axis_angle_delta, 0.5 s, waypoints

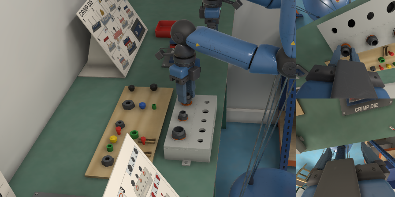R 315 -159 130, 0 0 -100, 0 -100 0, 94. L 372 142 69, 0 0 -100, 51 86 0, 31. Base. Camera 181 1307 857, 22 -80 -55, -97 -21 -8

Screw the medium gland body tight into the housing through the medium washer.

right position: 0.0 0.0 0.0
left position: 0.0 0.0 -0.6; rotation: -0.27 -0.96 -0.04 0.1; gripper: 0.0
base: 0.0 0.0 0.0
